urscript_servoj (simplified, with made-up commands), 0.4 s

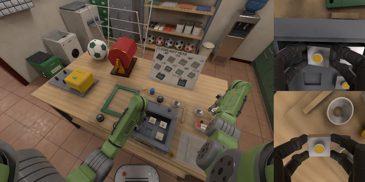R joints 41 30 22 46 138 122 -23, 495 -560 75, 0 0 -100, -49 87 0, 38, tips 18 -27 146, 18 27 146, -18 27 146, -18 -27 146. L joints -33 -16 50 75 125 141 -46, 397 -11 71, 0 0 -100, 91 -41 0, 46, tips 18 31 146, 18 -31 146, -18 -31 146, -18 31 146. Torso joints 809. Base. Head 0 52. Camera 109 -2 789, 62 0 -79, 0 -100 0
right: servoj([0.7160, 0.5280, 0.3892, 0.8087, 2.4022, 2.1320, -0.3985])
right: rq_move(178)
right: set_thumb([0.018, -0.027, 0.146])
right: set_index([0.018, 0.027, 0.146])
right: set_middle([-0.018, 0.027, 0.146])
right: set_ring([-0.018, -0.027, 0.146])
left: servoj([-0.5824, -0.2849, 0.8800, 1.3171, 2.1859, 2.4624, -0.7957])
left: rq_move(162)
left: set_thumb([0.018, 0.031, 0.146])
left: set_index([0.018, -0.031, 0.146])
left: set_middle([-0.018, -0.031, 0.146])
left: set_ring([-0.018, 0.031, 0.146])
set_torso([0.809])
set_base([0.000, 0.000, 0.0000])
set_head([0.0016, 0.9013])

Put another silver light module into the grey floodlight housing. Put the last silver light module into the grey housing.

right: servoj([0.7160, 0.5292, 0.3886, 0.8077, 2.4023, 2.1317, -0.3983])
right: rq_move(209)
right: set_thumb([0.018, -0.012, 0.141])
right: set_index([0.017, 0.006, 0.139])
right: set_middle([-0.019, 0.004, 0.138])
right: set_ring([-0.019, -0.004, 0.138])
left: servoj([-0.5767, -0.2609, 0.9134, 1.2427, 2.1473, 2.5252, -0.8463])
left: rq_move(158)
left: set_index([0.018, -0.032, 0.146])
left: set_ring([-0.018, 0.032, 0.146])
set_base([0.000, 0.000, -0.0001])
